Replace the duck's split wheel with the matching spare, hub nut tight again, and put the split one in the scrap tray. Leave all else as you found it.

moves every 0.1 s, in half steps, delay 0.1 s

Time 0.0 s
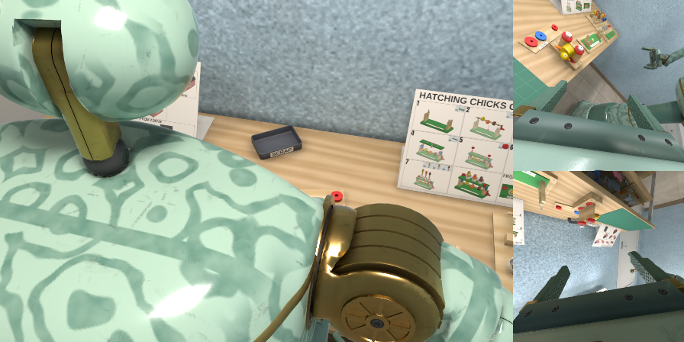C546 R536707357455530584418525448110e587629284 L430696424584552485511456411110e364651365

hold
B502502496
B507508487
B514517474
B520525461
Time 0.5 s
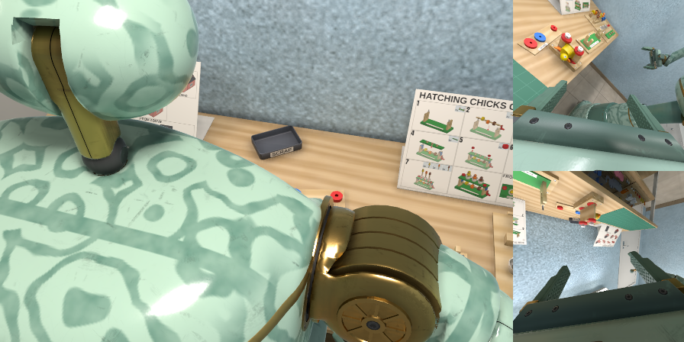C546 R536707357457529586417525450110e585629284 L432696427584552483509456410110e364651368

B526531451
B531535444
R501500502 B533537439
B534538437
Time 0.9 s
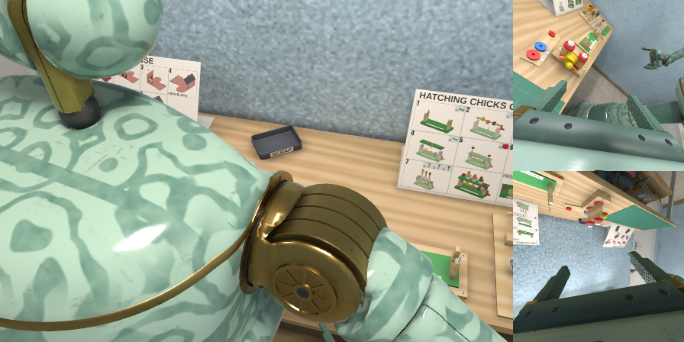C546 R530707362473530592409525466110e565629280 L440697450580551468493456410110e363651405

B534538439
B531535444
B527530451
B521525460
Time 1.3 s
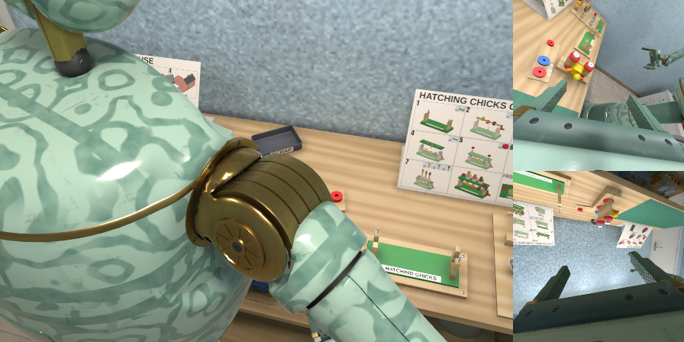C546 R526707368489530595405525482110e547629281 L452697470573551455477456413110e369651438

B515518471
B508509484
hold
hold
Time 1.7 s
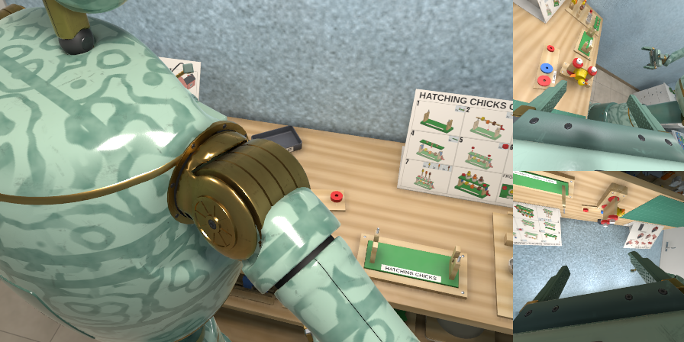C546 R525707370495530595404525487110e541629282 L458697475570551451472456415110e373651449

hold
hold
hold
hold
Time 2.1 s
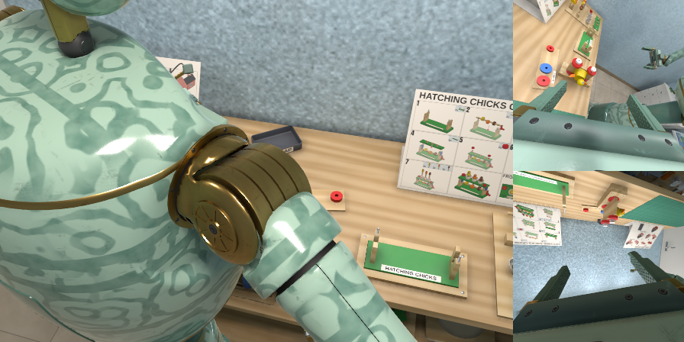C546 R525707369495530595404525487110e541629282 L458697475570552451473456414110e373651448

hold
hold
R500500500503490467500 L506480501504496507496
R500500500504480433500 L512458507510492515490
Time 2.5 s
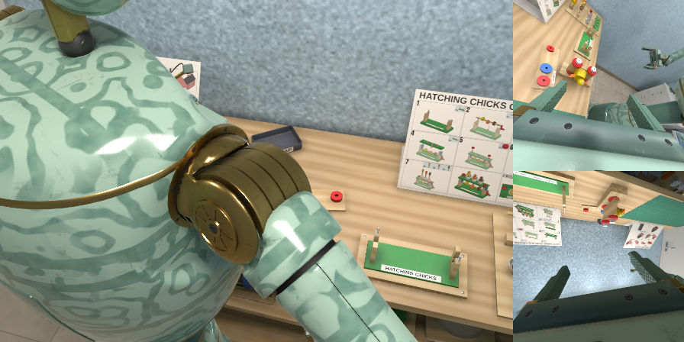C546 R525707369495529595407534484110e541629281 L458695475570553452474457414107e372651449

R500500500504472411500 L518440510514490522500
R499498498503470402500 L523428509519488526494
R500498500505472409500 L524420511520486527500e499476532
R499500506504476421496 L524420511520486527493e511474538
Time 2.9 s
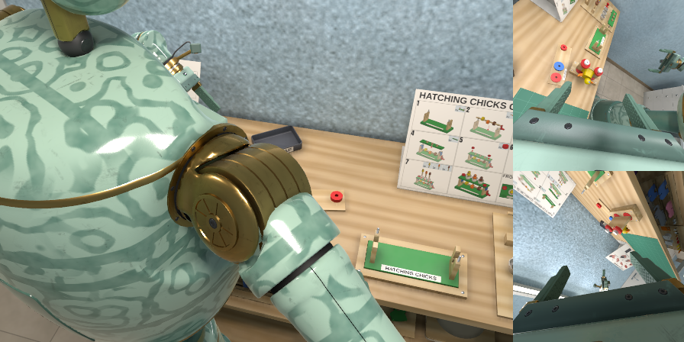C546 R525707369495530595454584471110e538630279 L463680477562571467490466407094e370646454

R497502525498484449500 L522420512519484526500
R498502552493490474493 L523418514519484526494
R496500579489492479500 L521418515520484527500
R494502597485492477493 L520418513520484527494
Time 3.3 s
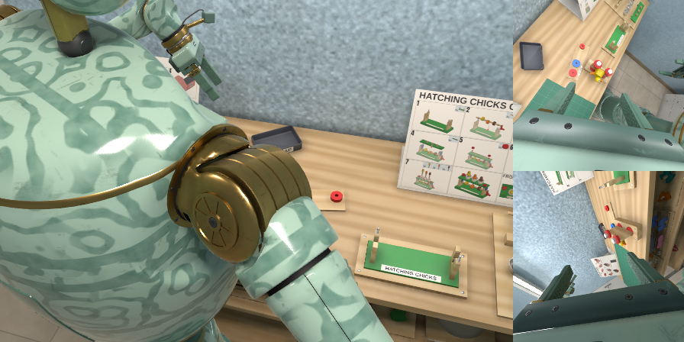C546 R525708377495534594481592466099e536632279 L467665480551585483505478403081e373640462

R493502603483490478500 L520420513521484525500
R493500603483488478492 L519422511520486523497e552424562
R491496604482488476500 L515434509515488519500e543422551
R490488602481488474492 L510452508511490514500e530436535
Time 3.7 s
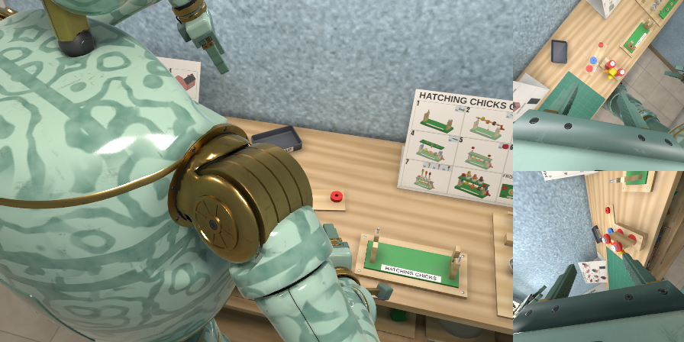C546 R523708403495547588503588453084e524650290 L472647482533594504520497402072e386622478

R487476594480486473500 L505474504
R485464584478484474495e482546579 L501490502
R484458567471488481500
R486456552465492487495 L502500499500500500500
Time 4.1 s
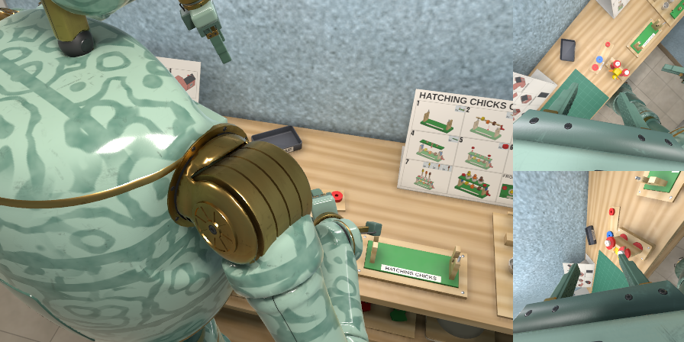C546 R521702420495559580522579443071e518659302 L472643483530595507522500402072e388618481

R486450540465492490500
R483442533465490490495
R481432526465490490500
R482426524463490491495
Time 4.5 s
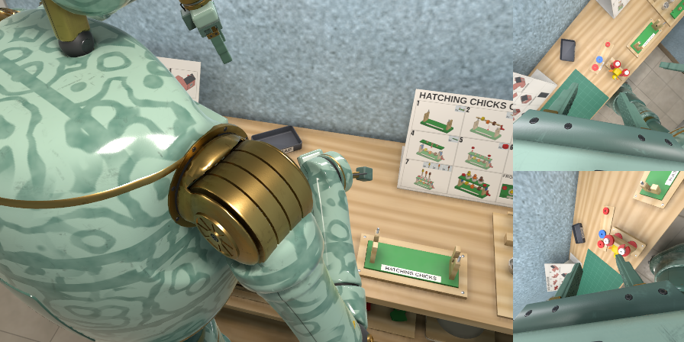C546 R517688430497580560533557425061e521664327 L472643483530595507522500402072e389618481

R480424520461490492500
R480422518462490493495
R479420516462488493500e520456626
R477418520462486493496e566418620
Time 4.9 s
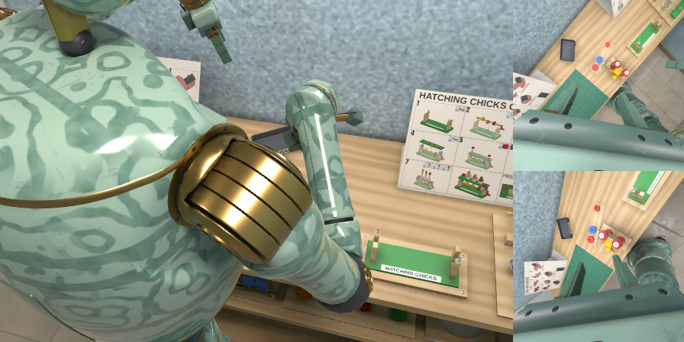C546 R512671434498593536542533415051e524658354 L472643483530595507522500402072e389618481

R478416521465486494500e609368613
R484420515463488495496e612336599
R489428509466492498500e578340580
R488438508471494500500e542364561
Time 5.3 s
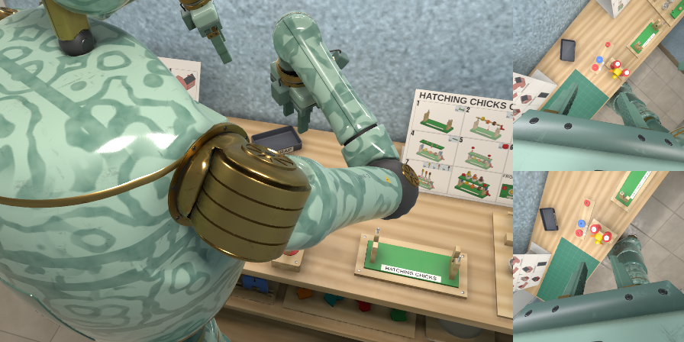C546 R508654438501599511551510414043e544627376 L473643483530595507522500402072e389618481

R489456505479496501500e518408538
R494474502488498503500e507446522
R497488499494498502500e504472509
R500494500e503480505
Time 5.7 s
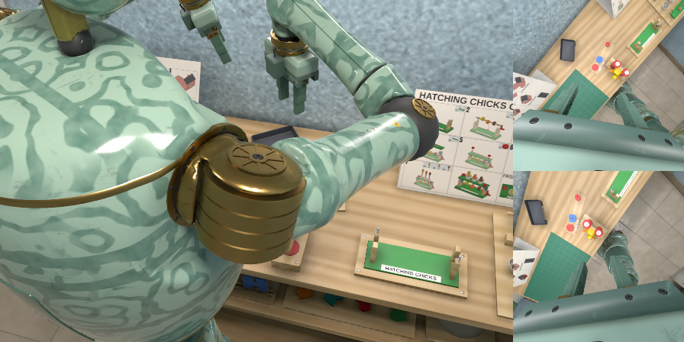C546 R507647439500600501553500415043e546613382 L472643483530595507522500402072e389618481

R500496500498500501500
hold
hold
hold
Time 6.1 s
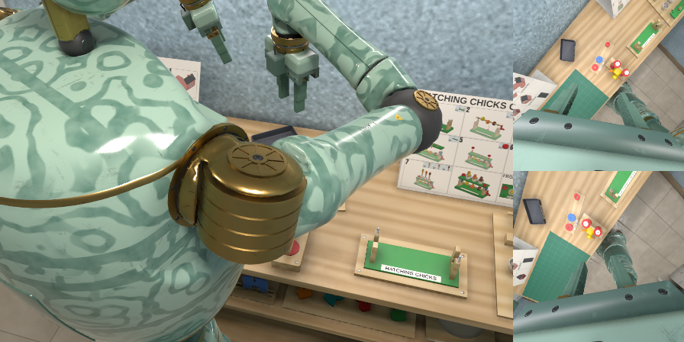C546 R507647439500600500553500415043e547611382 L472643483530595507522500402072e389618481

R499504498e503496501 L499502498
R499510498e511486498 L500510500e495500503
R500516500e513482499 L500518500e494502506
R500522500e512490500 L500522500e496512505
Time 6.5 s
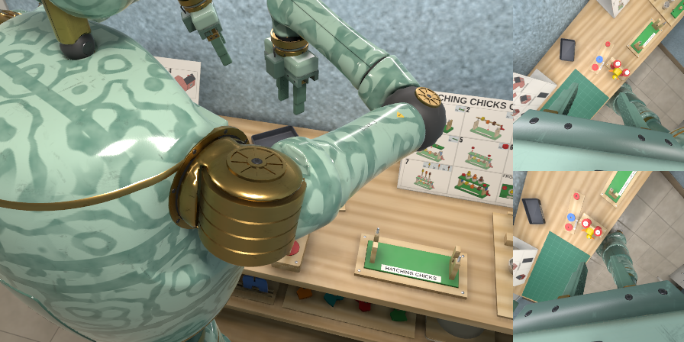C546 R507648439500600500553500415043e548610382 L472645483530595507522500402072e388618481

R500530500e509500499 L499528498e497522502
R502536499e509508499 L499536498e497526502
R501542497e509514499 L500542500e495532503
R499548498e507520500 L502548499e497538502
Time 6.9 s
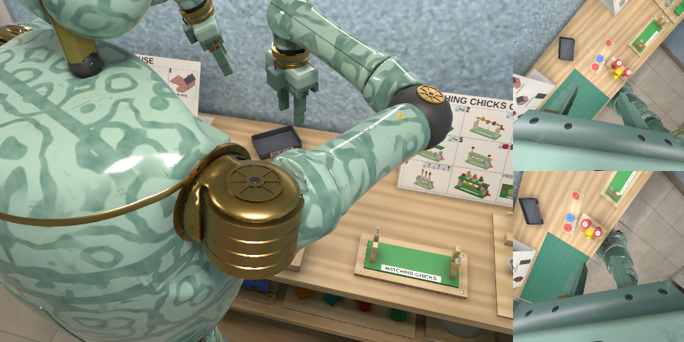C546 R507657439500600500553500415043e550610382 L472654483530595507522500402072e387624482

R500548500e506524501 L501548497e497538502
R500546500e504526502 L499546498e497538502
R499544498e504528502 L500544500e497538502
R499540498e504528502 L500542500e498536504
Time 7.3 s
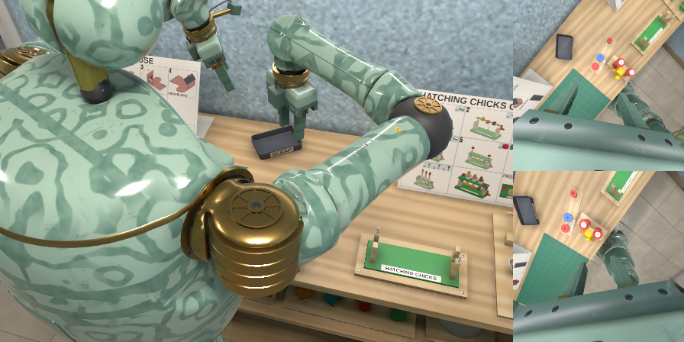C546 R507667440500600500553500415043e551615382 L472663483530595507522500402072e386630482

R499540498e504528502 L500540500e498538504
R499542498e504530502 L499540498e499540503
R500542500e504530502 L499542498e499540503
R500542500e504530502 L500544500e499540503
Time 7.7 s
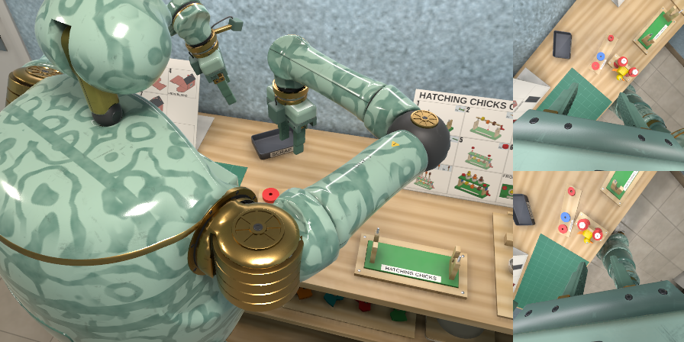C546 R507677440500600500553500415043e552622382 L472674483530595507522500402072e386641483

R500542500e504530502 L500540500e499538503
R500538500e504528502 L499536498e499534503
R499536498e504528502 L499538498e499534503
R499534498e504528502 L500536500e500534504
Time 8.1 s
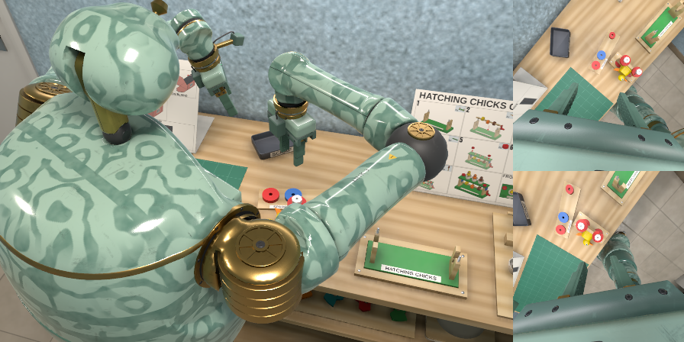C546 R507686439500600500553500415043e553629383 L472683483530595507522500402072e386649484

R500538500e505530504 L500538500e500536504
R500540500e505532504 L500540500e501540504
R500544500e505534504 L500542500e501542504
R499542498e505532504 L499540498e500540504
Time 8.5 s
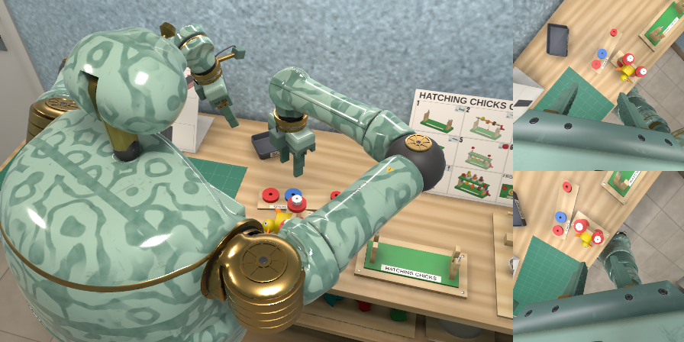C546 R507695440500600500553500415043e554636384 L473691483530595507522500402072e386657485

R499542498e505532504 L501542497e500540504
R500540500e505532504 L502542499e500538504
R500538500498500501500e505530504 L500540500e500536504
R500536500e505530504 L497538499e499536506
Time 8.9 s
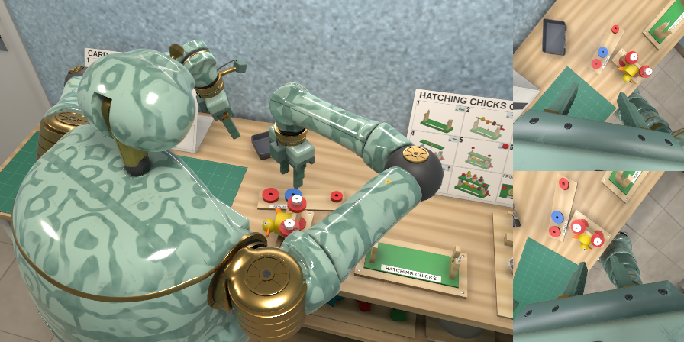C546 R507704440500600500553500415043e555643385 L473701483530595507522500402072e386666486

R499540498e506532506 L499540498e500538507
R499542498e506532506 L500540500e502542506
R502542499e506532506 L500540500e502542506
R500540500e506532506 L499540498e502540506
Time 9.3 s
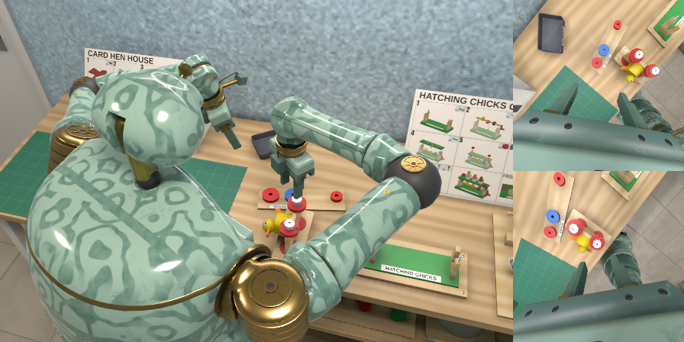C546 R507713440500600500553500415043e556650386 L473709483530595507522500402072e386675487

R499542498e507532507 L499542498e502540506
R499542498e507530507 L499542498e502540506
R499540498e507530507 L499542498e502540506
R500538500e505530508 L500538500e503538508
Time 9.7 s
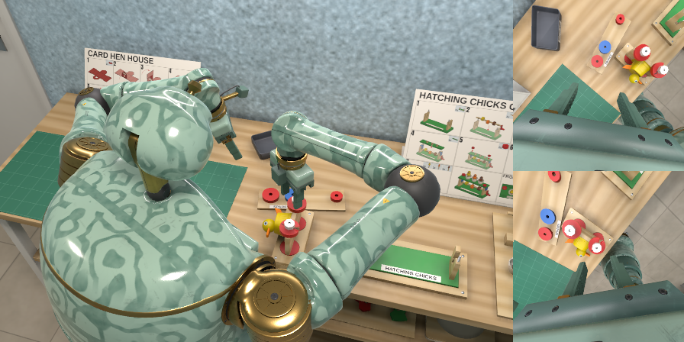C546 R507721439500600499553500415043e557655387 L472718483530595507522500402072e386681488

R500540500e505530508 L500540500e503540508
R499540498e505528508 L500542500e503540508
R499538498e505526508 L500538500e503538508
R499534498e505522508 L501532497e503536508
